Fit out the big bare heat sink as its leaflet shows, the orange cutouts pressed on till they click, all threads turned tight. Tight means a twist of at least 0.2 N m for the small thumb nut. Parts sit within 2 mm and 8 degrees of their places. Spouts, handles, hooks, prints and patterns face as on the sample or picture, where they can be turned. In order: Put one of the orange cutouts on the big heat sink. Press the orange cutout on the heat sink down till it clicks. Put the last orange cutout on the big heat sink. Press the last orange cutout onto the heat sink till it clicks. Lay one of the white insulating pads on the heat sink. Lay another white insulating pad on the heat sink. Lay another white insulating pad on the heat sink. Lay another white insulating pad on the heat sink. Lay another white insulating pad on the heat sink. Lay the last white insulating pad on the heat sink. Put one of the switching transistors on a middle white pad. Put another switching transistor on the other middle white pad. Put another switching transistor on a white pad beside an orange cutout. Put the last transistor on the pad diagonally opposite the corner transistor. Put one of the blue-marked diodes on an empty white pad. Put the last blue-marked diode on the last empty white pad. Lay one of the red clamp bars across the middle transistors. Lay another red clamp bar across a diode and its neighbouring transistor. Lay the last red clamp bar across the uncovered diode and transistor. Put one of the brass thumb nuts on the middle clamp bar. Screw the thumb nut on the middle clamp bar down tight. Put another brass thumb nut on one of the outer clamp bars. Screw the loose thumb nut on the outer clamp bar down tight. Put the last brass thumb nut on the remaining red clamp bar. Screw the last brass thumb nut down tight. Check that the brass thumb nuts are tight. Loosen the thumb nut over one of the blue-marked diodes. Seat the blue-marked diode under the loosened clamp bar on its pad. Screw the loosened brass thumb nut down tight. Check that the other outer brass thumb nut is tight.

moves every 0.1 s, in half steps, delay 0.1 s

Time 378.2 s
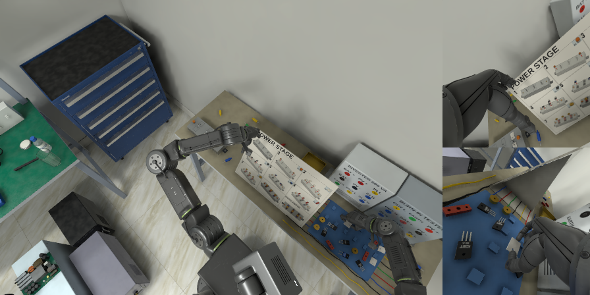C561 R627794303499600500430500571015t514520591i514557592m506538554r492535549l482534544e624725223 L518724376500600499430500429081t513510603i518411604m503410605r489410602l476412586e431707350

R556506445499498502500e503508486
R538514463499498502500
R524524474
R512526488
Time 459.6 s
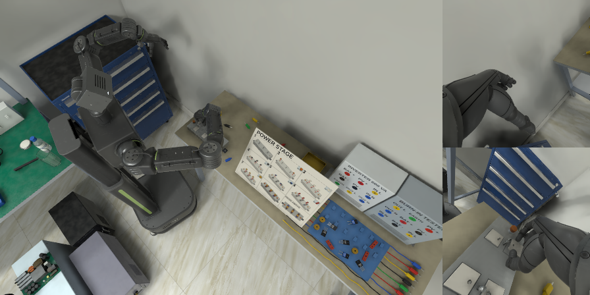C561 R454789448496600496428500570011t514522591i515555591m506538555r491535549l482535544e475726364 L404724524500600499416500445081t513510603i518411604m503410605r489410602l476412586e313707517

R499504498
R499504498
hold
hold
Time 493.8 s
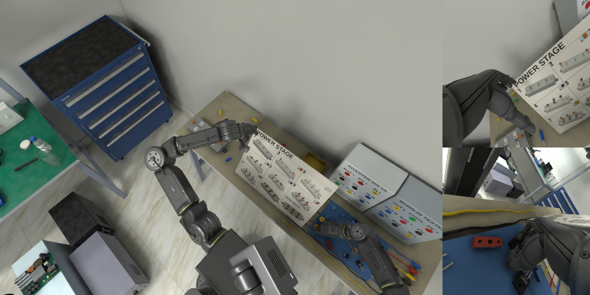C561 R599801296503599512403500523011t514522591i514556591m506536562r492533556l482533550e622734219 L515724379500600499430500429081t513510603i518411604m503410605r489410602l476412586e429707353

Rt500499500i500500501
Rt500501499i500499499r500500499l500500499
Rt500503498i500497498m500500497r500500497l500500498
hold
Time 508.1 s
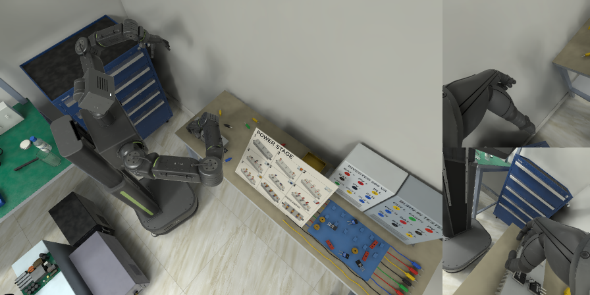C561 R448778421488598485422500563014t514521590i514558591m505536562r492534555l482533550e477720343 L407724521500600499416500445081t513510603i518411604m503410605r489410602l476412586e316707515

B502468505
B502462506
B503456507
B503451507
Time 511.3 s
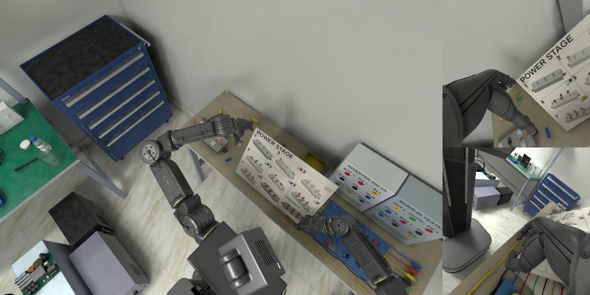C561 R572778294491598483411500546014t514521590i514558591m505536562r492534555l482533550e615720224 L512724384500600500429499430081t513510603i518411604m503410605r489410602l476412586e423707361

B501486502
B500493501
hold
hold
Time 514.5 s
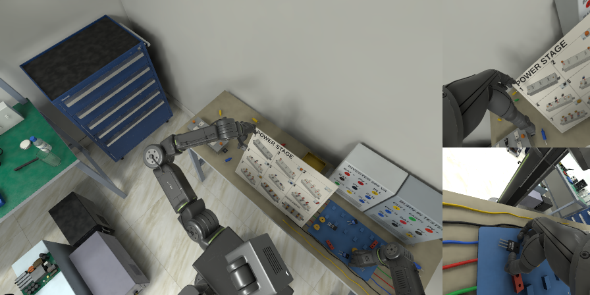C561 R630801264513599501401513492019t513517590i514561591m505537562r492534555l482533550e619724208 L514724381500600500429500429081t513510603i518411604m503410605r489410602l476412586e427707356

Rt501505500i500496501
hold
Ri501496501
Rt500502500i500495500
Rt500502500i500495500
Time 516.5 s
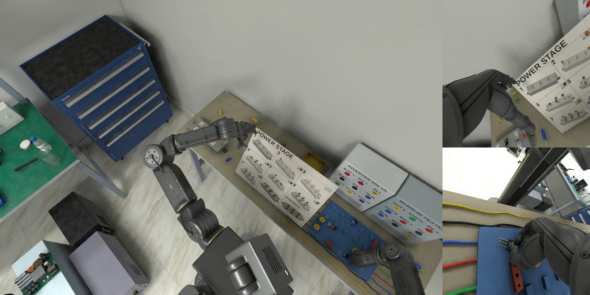C561 R630801264513599501401514492001t514532590i515554592m505536562r492534555l482533550e619724208 L514724381500600499429500429081t513510603i518411604m503410605r489410602l476412586e427707356

hold
Rt501502501
Rt500502501
hold
Rt500501501
Rt500501501
hold
Rt500501501
Rt500501501
Rt500501501
hold
Rt500501501
Rt500498500i500497499
Rt501500499i501495498m500500498r500500498l500500498
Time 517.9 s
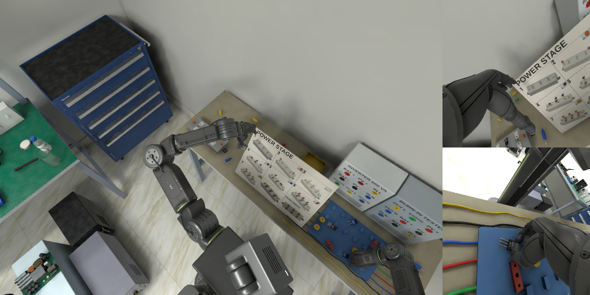C561 R630801264513599501401513492000t514536589i515554592m505536562r492534555l482533550e619724208 L514724381500600499429500429081t513510603i518411604m503410605r489410602l476412586e427707356

Rm500500497l501500498
Rt501501500r500500497
Rm500500497l501500498
Rr500500498
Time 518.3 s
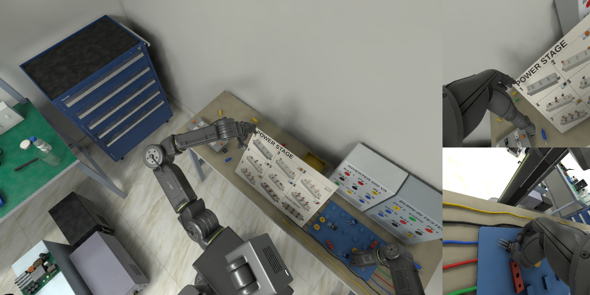C561 R630801264513599501401513492000t515536588i516550590m505536559r492534553l482533548e619724208 L514724381500600499429500429081t513510603i518411604m503410605r489410602l476412586e427707356

Rt500501501i500498500m500500497r500500498l500500498
R500498500r500500498l500500498
Rm500500498r500500498
R500496500t500501500i500498499m500501498r500501498l500501498
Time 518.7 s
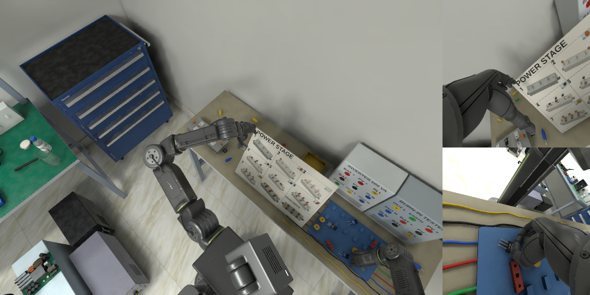C561 R630801264513599501401513492000t515537588i516549591m505537556r492534551l482533546e619724208 L514724381500600500429500429081t513510603i518411604m503410605r489410602l476412586e427707356

R498490499
R498484499t500502500e498490504
R498474499r500501499l500501499e499478502
R499464497t500499502i500500501m500499508r500499507l500499506e500476500
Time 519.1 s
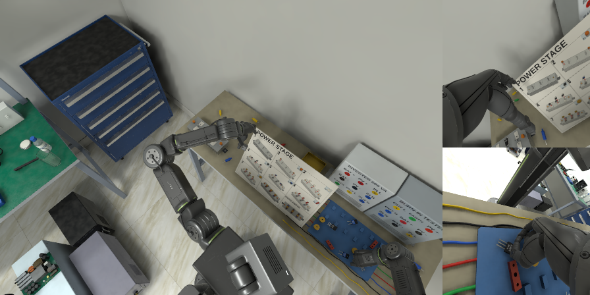C561 R630799265513599501401513492000t515538589i516548590m505537554r492534549l482534544e619723208 L514724381500600500429500429081t513510603i518411604m503410605r489410602l476412586e427707356

R497450496i500497502r500499507e498468495
R497440496e497458496
R495438496i501495500e495446497
R491442491t500502499i501498498e494450495
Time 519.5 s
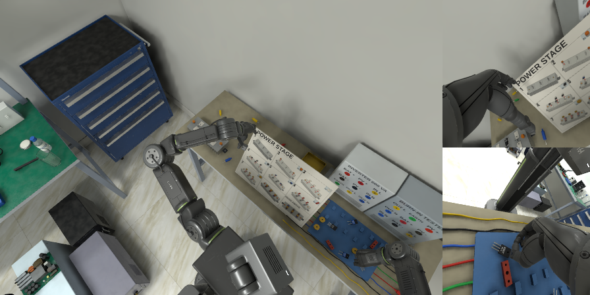C561 R630791264514599501401514492000t515536591i515547593m505536562r492534556l482533550e619718207 L514724381500600500429500429081t513510603i518411604m503410605r489410602l476412586e427707356

R487454489t500505498i501495497m500500499r500500498l500500499e493458492
Rt500504498i500497498m500500497l501500498e495476496
Rr500500497
Rm500500498l500500498
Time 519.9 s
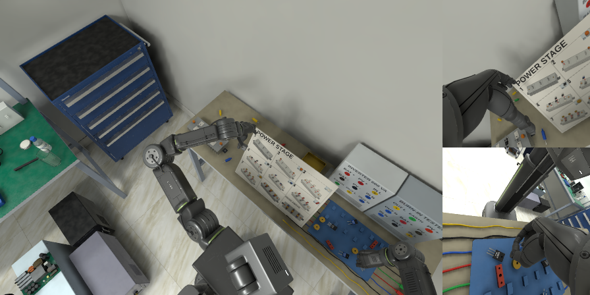C561 R628784263514599501401514492000t514537590i516546592m505536560r492534554l482533549e618710205 L514724381500600499429500429081t513510603i518411604m503410605r489410602l476412586e427707356

Rm500500498r500500498
R500502500502500501500t501502499l500500499
R503518499509500500500t500496500i500503499m500500501r500501500
R506534501515500501500t500486501i499511500r500500502l500500501
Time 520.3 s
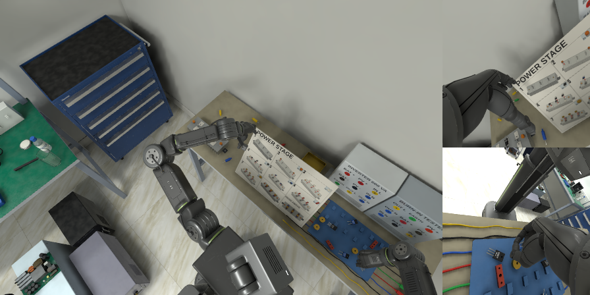C561 R628784263513599502401513492000t515537591i516546592m505536558r492534552l482533547e618710205 L514724381500600499429500429081t513510603i518411604m503410605r489410602l476412586e427707356

R508546502519500502500t499481501i498515500m500500504l500500503
R510544503519500502500t499484501i498513500
R505530503i499506499r500500502
Rt500497499
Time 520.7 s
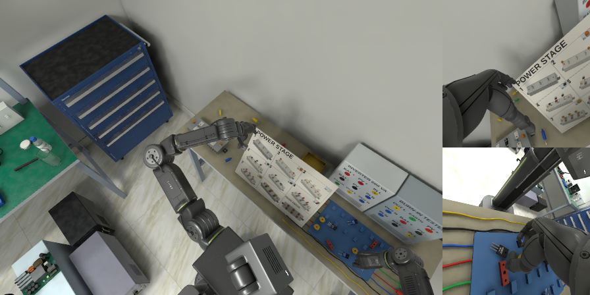C561 R630791264512599511401513493017t514519592i514561592m505536562r492534554l482533550e618714204 L514724381500600500429500429081t513510603i518411604m503410605r489410602l476412586e427707356

hold
hold
R499500497500502500500
R501508498500510500500
R501518498500520500500
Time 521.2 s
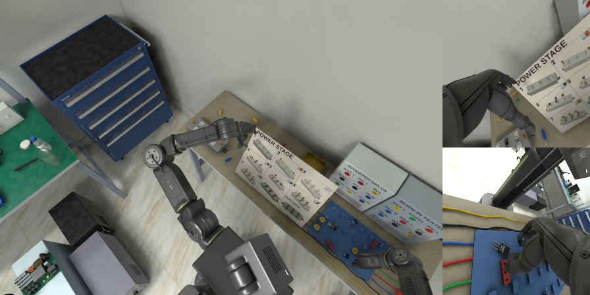C561 R630792264512598513401513493019t514517591i514561591m505536562r492534555l482533550e618715204 L514724381500600500429500429081t513510603i518411604m503410605r489410602l476412586e427707356

R503526499500528500500
R503530499500530500500e499522488
R504530502e499522493
R502528501501510498500e501524498
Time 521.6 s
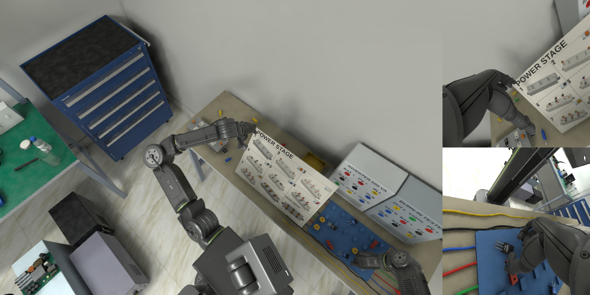C561 R630796264513598511401513507019t514517591i514561591m505536562r492534555l482533550e618717202 L514724381500600499429500429081t513510603i518411604m503410605r489410602l476412586e427707356

R502520501e501516503
R500514500e503518504
R500506500
hold
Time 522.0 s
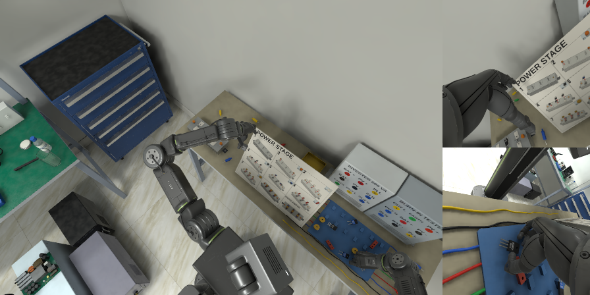C561 R631800265514598510402513511019t514517591i514561591m505536562r492534555l482533550e618721202 L514724381500600499429500429081t513510603i518411604m503410605r489410602l476412586e427707356

Ri500500501
Rt500503500i500498501
Rt500505500i500496501
Ri500496501
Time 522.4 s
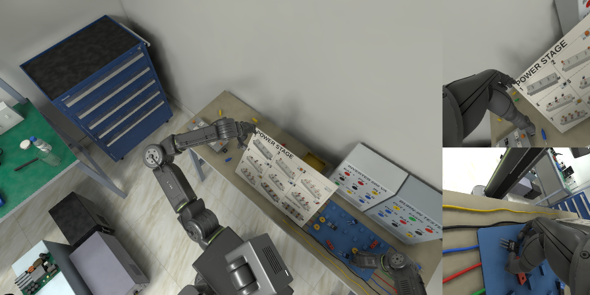C561 R631801265515598511402513511017t514518591i514560591m505536562r492534555l482533550e618721202 L514724381500600499429500429081t513510603i518411604m503410605r489410602l476412586e427707356

Ri501495500
Rt501502500i501495500
Ri501495500
Rt500502500i500495501
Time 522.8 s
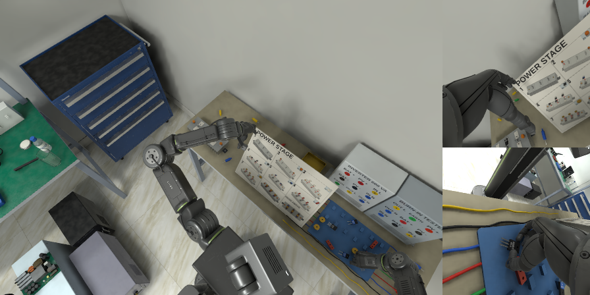C561 R631801265515598511402513511010t514523591i515554591m505536562r492534555l482533550e618721202 L514724381500600499429500429081t513510603i518411604m503410605r489410602l476412586e427707356

Rt500503500i500496501
Rt500501500i500499500
Rt500502498i500498498
Rt500504497i501496497m500500497r500500498l500500498
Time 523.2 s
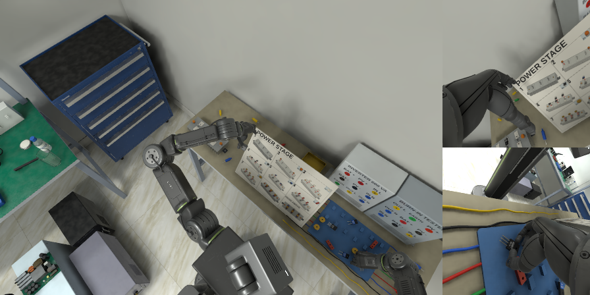C561 R631801265515598511402513511008t514523591i515552592m505536562r492534555l482533550e618721202 L514724381500600500429500429081t513510603i518411604m503410605r489410602l476412586e427707356

Rt500504498l501500498
Rt500504498i501495498r500500497
Rm500500497l501500498
Rr500500498
Rm500500497r500500498l500500498
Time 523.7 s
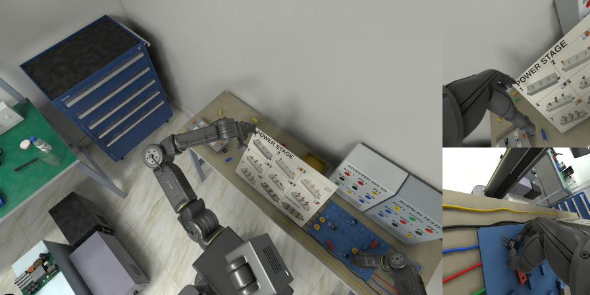C561 R631801265515598511402513511008t515524591i515552591m505536559r492534553l483533548e618721202 L514724381500600499429500429081t513510603i518411604m503410605r489410602l476412586e427707356

hold
R498496499m500500498r500500498l500500498
R498494499
R499488497
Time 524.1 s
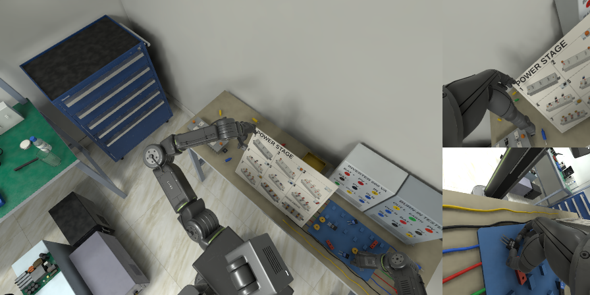C561 R631801265515598511402513511008t515524591i515552592m505537555r492533550l482533545e618721202 L514724381500600499429500429081t513510603i518411604m503410605r489410602l476412586e427707356

R499480497
R498468499i501494498m500501499r499501499l500501499
R498456499
R498444499
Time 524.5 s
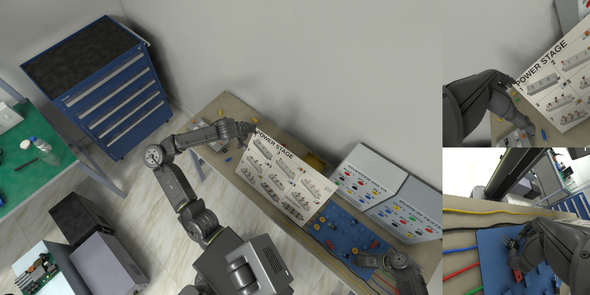C561 R631798265515598511402513511008t515524591i515552592m505537554r492534549l482533544e618720201 L514724381500600500429500429081t513510603i518411604m503410605r489410602l476412586e427707356

R499438497
R495440493r500501499l500501500
R489446490e492478480
R480454481
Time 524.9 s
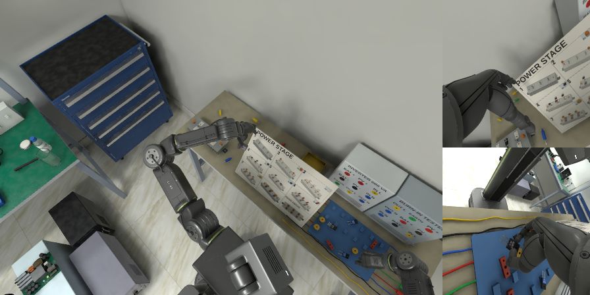C561 R631787264515598511402514511008t515524591i515552592m505538554r491535548l482535544e617718198 L514724381500600499429500429081t513510603i518411604m503410605r489410602l476412586e427707356

R473462474
R467470466
R466476466
R475484474
